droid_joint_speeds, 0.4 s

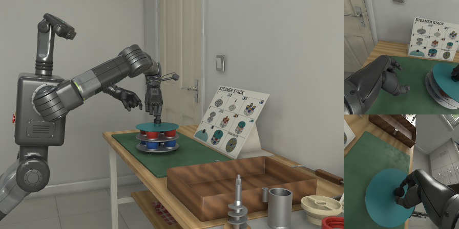R joints 123 -4 -116 67 119 -107 166, 496 -10 147, 4 13 -99, -28 -95 -13, 19, tips 14 22 124, 15 68 125, 7 45 64, -10 43 57, -22 41 52. L joints 39 75 -21 131 66 -57 84, 465 236 162, 21 -66 -72, -95 -31 0, 33, tips 15 -14 124, 15 -80 125, 7 -43 74, -10 -40 66, -22 -39 59. Torso joints 214. Base. Camera -44 -1500 443, 37 91 -17, 93 -38 0

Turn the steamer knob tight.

[0.00, 0.00, 0.00, 0.00, 0.00, 0.00, 0.00, 0.75, -0.001, -0.005, 0.000, 0.000, 0.009, 0.000, 0.000, -0.002, 0.017, 0.000, -0.003, 0.011, 0.001, -0.003, 0.007, 0.00, 0.00, 0.00, 0.00, 0.00, 0.00, 0.00, 0.65, 0.000, 0.000, 0.000, 0.000, 0.000, 0.000, 0.000, 0.000, 0.000, 0.000, 0.000, 0.000, 0.000, 0.000, 0.000, 0.000, 0.000, 0.000, 0.000]
